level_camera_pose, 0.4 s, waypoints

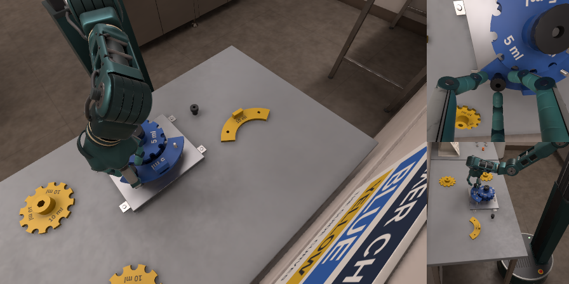R -208 480 221, 0 100 0, 99 0 10, 39, tips 0 -27 152, 24 14 153, -24 14 153. Base. Camera 575, -3 85 53, 100 3 0
R448620305500600500599500510039t500500500i500500500m500500500 B500500500

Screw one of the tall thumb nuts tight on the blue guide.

R448620306500600501556499583036t500502500i497498500m503498500
